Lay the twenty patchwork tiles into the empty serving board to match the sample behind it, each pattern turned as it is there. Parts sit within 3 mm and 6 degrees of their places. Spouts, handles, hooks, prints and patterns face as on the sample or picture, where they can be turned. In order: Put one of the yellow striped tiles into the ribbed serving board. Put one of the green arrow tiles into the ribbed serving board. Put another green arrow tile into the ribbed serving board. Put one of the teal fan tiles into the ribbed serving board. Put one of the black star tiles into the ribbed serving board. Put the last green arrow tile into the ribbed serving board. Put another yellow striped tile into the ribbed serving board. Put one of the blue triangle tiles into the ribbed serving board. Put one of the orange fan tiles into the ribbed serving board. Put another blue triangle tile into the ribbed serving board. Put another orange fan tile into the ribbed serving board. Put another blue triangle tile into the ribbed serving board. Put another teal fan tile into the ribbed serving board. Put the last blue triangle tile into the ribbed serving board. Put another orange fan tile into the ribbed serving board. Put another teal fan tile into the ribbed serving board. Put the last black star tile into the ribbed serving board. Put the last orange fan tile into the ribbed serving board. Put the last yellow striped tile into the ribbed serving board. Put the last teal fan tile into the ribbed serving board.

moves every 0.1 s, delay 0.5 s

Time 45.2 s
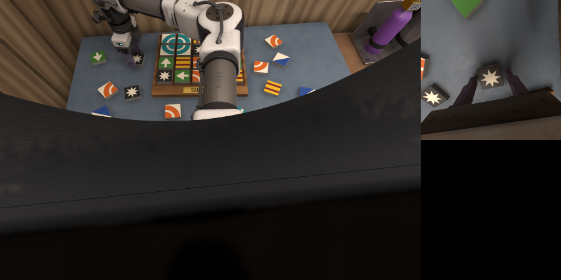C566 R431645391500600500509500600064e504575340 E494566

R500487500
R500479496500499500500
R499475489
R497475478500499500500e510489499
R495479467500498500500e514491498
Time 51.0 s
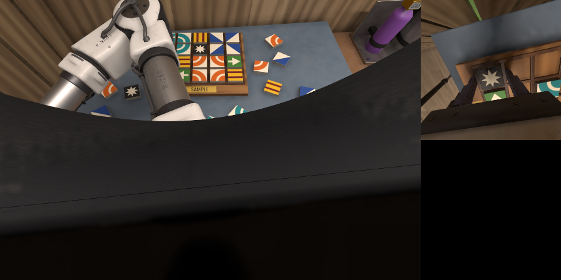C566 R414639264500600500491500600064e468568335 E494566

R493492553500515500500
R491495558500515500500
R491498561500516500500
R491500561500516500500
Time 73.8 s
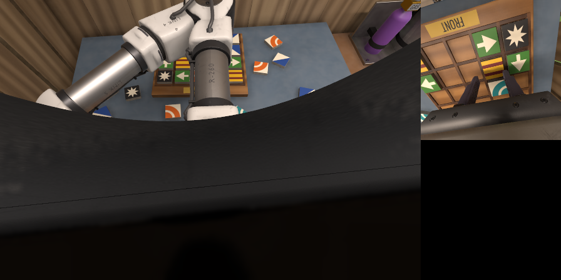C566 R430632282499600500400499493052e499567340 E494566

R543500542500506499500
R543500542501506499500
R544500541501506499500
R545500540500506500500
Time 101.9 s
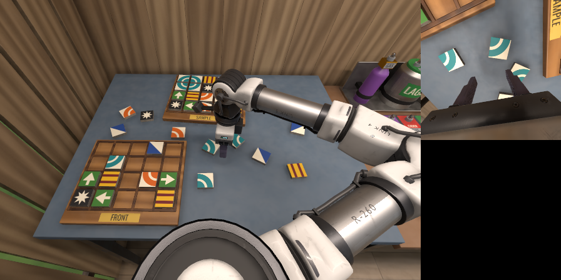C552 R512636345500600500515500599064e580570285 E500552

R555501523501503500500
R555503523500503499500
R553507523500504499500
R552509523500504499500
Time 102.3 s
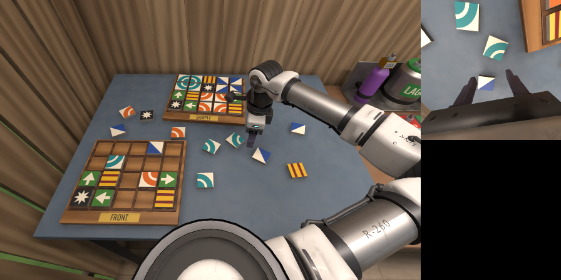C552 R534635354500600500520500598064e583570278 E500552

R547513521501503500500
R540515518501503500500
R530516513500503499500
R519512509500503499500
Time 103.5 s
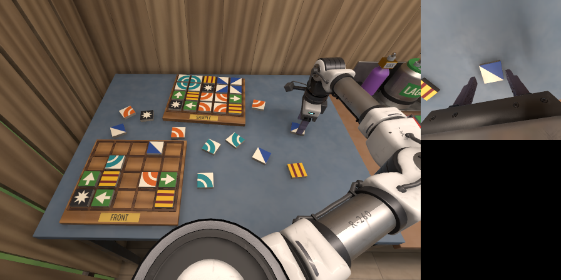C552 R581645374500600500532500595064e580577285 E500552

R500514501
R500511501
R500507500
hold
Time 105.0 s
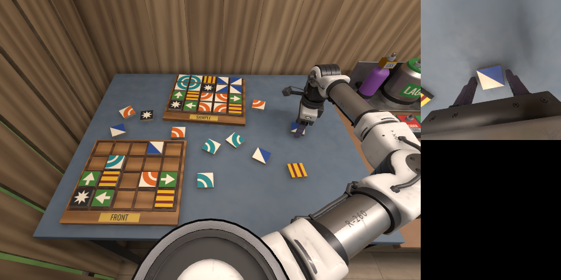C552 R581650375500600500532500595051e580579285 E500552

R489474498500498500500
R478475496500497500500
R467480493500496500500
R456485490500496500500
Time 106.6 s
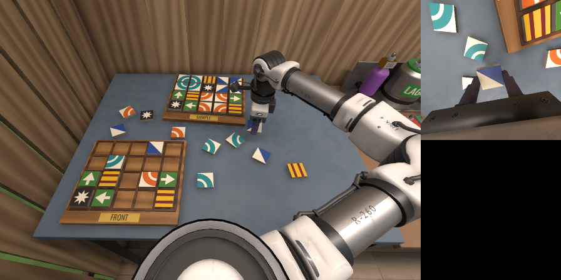C552 R530636363501600500519500598049e578570288 E500552

R440501486500496501500
R442502487500496501500
R445502488500496500500
R453504490500495500500
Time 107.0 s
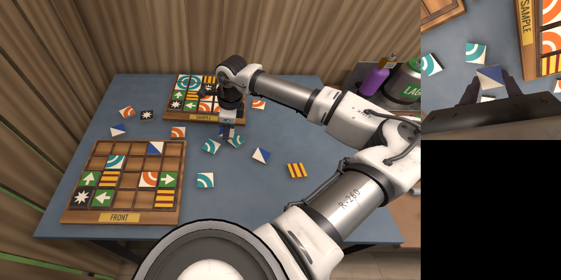C552 R509636358500600500514500599049e574569296 E500552

R462505491500495500500
R473507493500496501500
R483507496
R492507498500498500500
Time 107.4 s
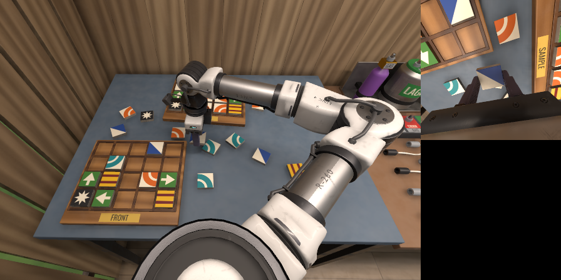C552 R485636352500600500509500600049e564570308 E500552

R497506500500499500500
R499504500
R500502500
hold
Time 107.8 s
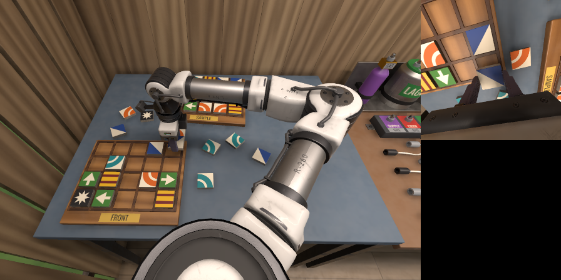C552 R469638349500600500502500600049e554571318 E500552

hold
hold
hold
R500503501
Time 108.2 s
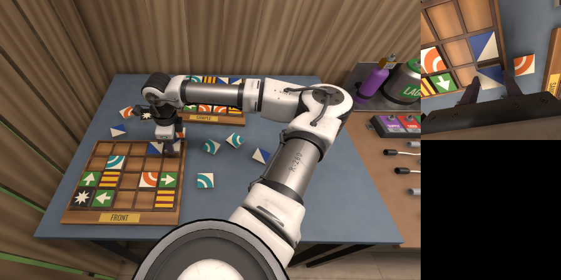C552 R467641348500600500501500600049e552572319 E500552

R499507502
R499509501
R499509500
R500508500
R500507500
hold
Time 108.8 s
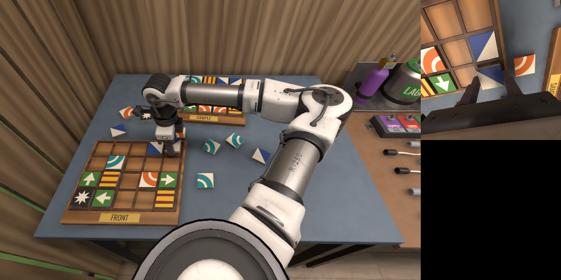C552 R467642349500600500501500600049e552573319 E500552

hold
R500502500500500500515
hold
hold
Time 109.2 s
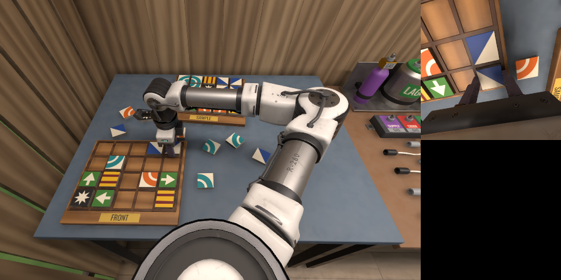C552 R467645349500600500501500600049e552574319 E500552

hold
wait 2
R500499500
R500494500
R501489500
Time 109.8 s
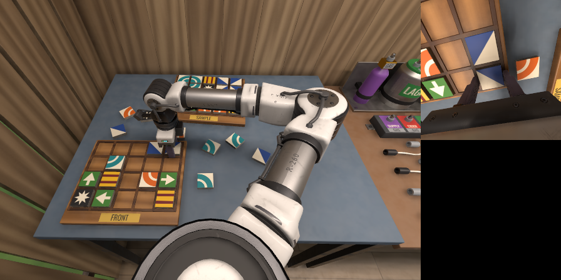C552 R467646349500600500501500600064e551575319 E500552

R506485504500501500500
R512484509500502500500
R522485516500503500500
R530488521500503500500
R539491527500504500500
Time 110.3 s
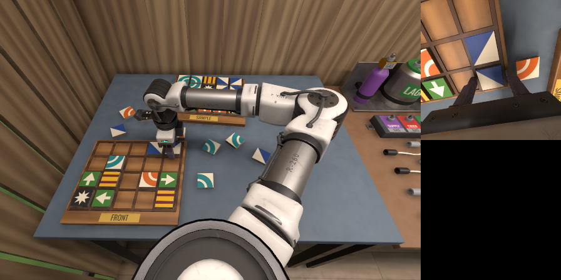C552 R467645349500600500501500600064e551574319 E500552

R544494531500504500500
R547497534500504500500
R547499534500504500500e513505488
R547500533500504499500
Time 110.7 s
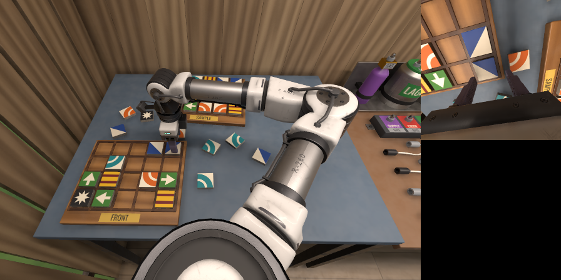C552 R471639352500600500503500600064e554571317 E500552

R547500533500504499500
R547499533500504500500
R547499534500504500500
R547500534501504500500
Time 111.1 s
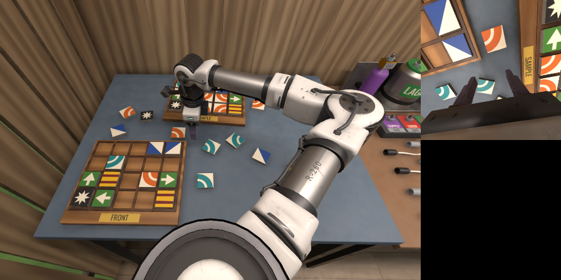C552 R490637366499600500509500600064e562571310 E500552

R546500534501503499500
R546503533501504499500
R545505533500504499500
R545510532500504500500
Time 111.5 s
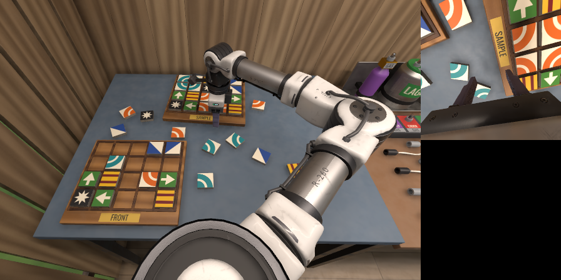C552 R507636377500600500514501599064e564572308 E500552

R542513531500503500500
R537517526501504500500
R529517522501504499500
R519516515501503499500
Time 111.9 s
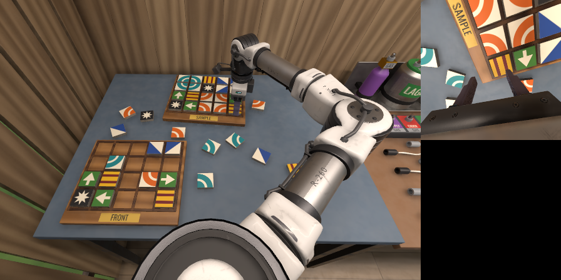C552 R525637391500600500519500598064e563573309 E500552

R511512510501502499500
R505508504
R502503502500501500500
hold
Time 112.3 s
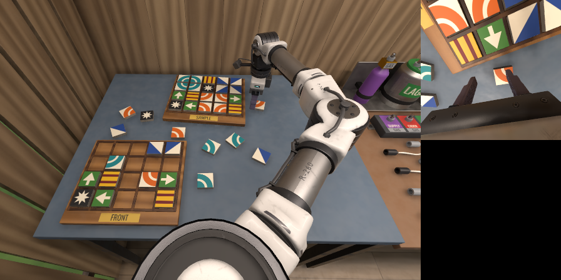C552 R544643404499600500525501597064e556578316 E500552

hold
hold
R500500500
hold
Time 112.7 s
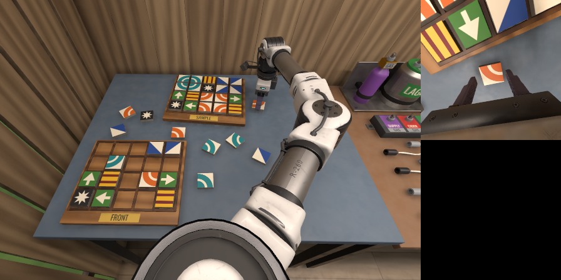C552 R548647407500600500528500596064e554580318 E500552

hold
R500504501
R500508501500499500500
R500510501
R501507500
R500504500
hold
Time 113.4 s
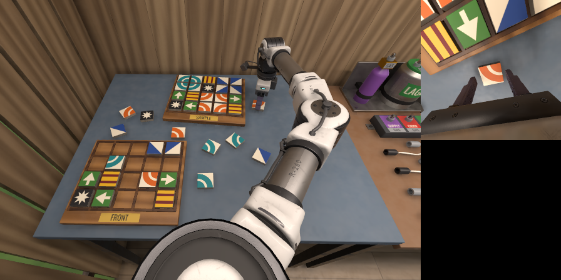C552 R548647408500600500528500596064e554580318 E500552

hold
hold
R500500500500500500460
R500500500500500500460
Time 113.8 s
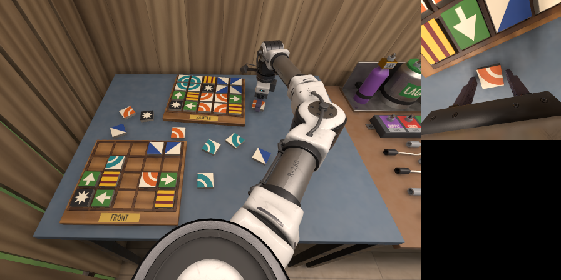C552 R548650408500600500527500596064e553581318 E500552

R500500500500500500460
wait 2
R500500500500500500460
R500500500500500500460
R500500500500500500490
R500498500500500500490
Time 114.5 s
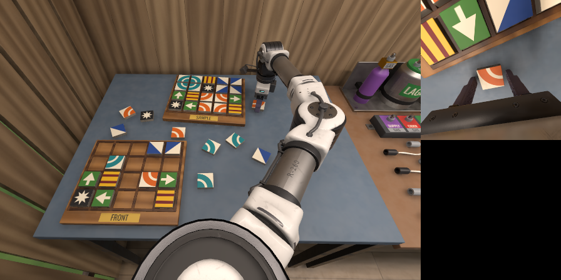C552 R548650408500600500527500596062e553581318 E500552

R500491500500500500490
R499483499
R495476496
R489474491500499500500
R479477484500498500500
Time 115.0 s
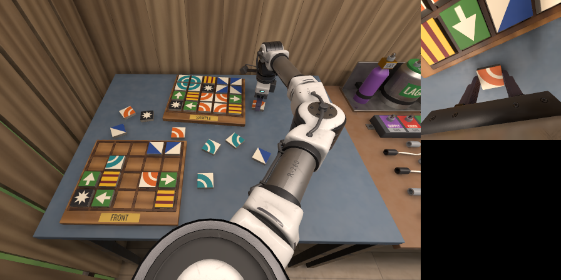C552 R548650408500600500527500596049e553581318 E500552

R471481477500497500500
R463487471
R459491467499497500500
R456496465499497501500
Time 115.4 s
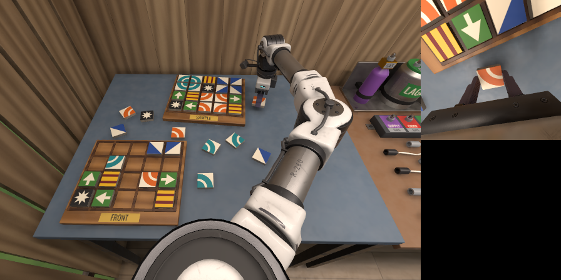C552 R546642406500600500527500596049e555577316 E500552

R455499465499497501500
R455501465500498501500
R455501464500497500500e504500496
R455501464500497500500
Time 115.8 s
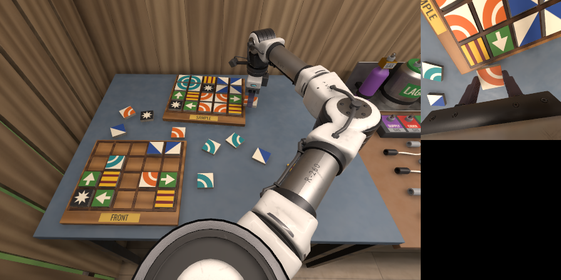C552 R533636396501600501524499597049e562572310 E500552

R455500465499497500500
R455500465499497501500
R455500465
R455501465500498500500
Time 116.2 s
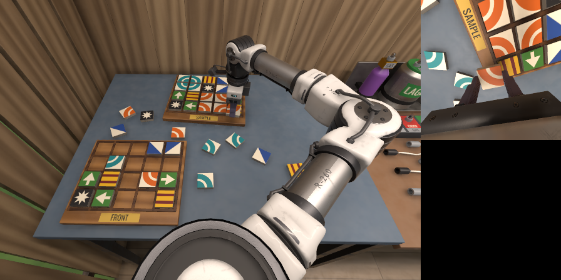C552 R515636381500600501520499598049e566571306 E500552

R455500465500497500500
R455500465500497500500
R455500465499497501500
R455500465499497501500
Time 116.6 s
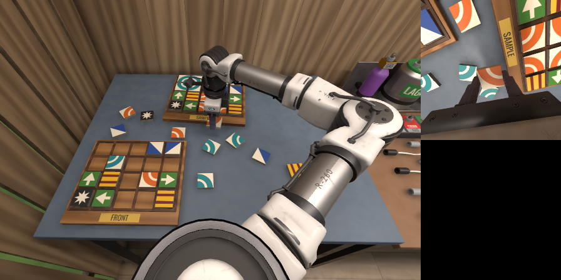C552 R497636367500600500516500599049e565570307 E500552

R455500465500497500500
R455500465500497500500
R455500465500497500500e472501521
R456500465500497501500e468504521
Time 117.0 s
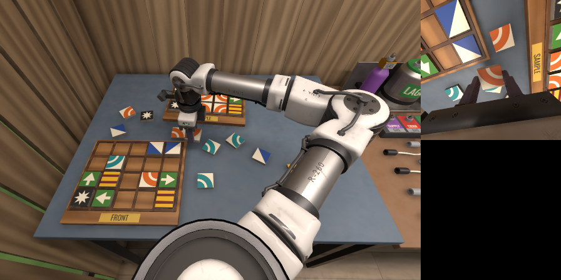C552 R479636353500600500512500599049e560569312 E500552

R456500465
R458501466499498500500
R461504469499497500500
R468506475500497500500
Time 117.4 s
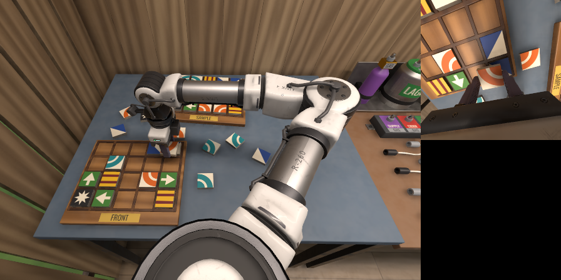C552 R461636339500600500508500600049e549568320 E500552

R475506481500497501500
R484507488
R491507493500498500500
R496507497500499500500
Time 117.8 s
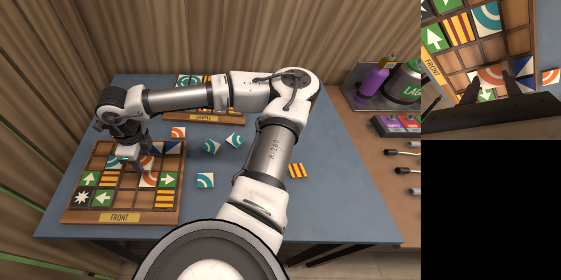C552 R445636325501600500505500600049e534569329 E500552

R498505499
R500503500
R500501500
hold
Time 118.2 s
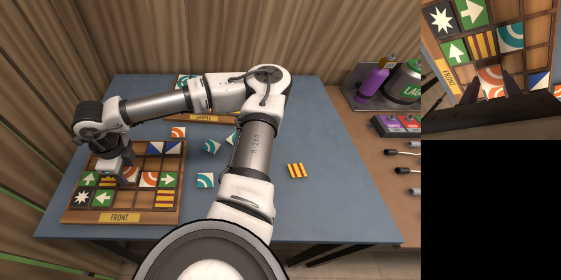C552 R437639319500600500502500600049e526570332 E500552

hold
hold
R500503500
R499507500
